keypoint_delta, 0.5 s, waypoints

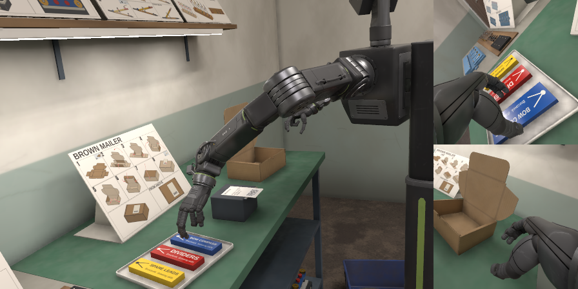R 315 389 1721, -32 88 -36, -94 -23 27, 45, tips 12 10 104, 20 68 105, 5 69 105, -8 34 56, -18 33 50. L -109 461 965, 0 100 0, 58 0 81, 58, tips 12 -4 104, 20 -74 106, 5 -74 105, -8 -33 56, -18 -33 50. Base. Camera 517, -2 24 97, 100 9 0

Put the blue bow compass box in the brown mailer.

R500500500501500501500500500t500500500i500500500m500500499r500500500l500500499 L501535498502499503497499496t500501500i500499500m500499500r500500500l501500501 B500500500
